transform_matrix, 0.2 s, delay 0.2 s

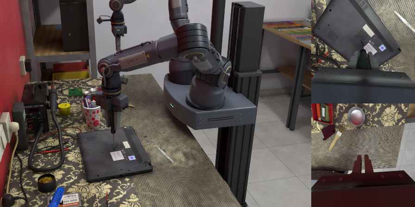R 341 -378 233, 0 0 -100, 0 -100 0, 8. L 455 254 127, 0 0 -100, -71 70 0, 26. Base. Camera 588 1452 747, -22 -89 -41, -97 23 1
right matrix: 1.000 0.004 0.000 0.341 0.004 -1.000 0.003 -0.378 0.000 -0.003 -1.000 0.233; gripper: 0.008
left matrix: -0.702 -0.712 0.000 0.455 -0.712 0.702 0.003 0.254 -0.002 0.002 -1.000 0.127; gripper: 0.026
base: 0.000 0.000 0.000

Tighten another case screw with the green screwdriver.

right matrix: 1.000 0.004 0.000 0.341 0.004 -1.000 0.004 -0.377 0.000 -0.004 -1.000 0.233; gripper: 0.009
left matrix: -0.995 0.098 -0.004 0.455 0.098 0.995 -0.002 0.254 0.004 -0.003 -1.000 0.124; gripper: 0.000
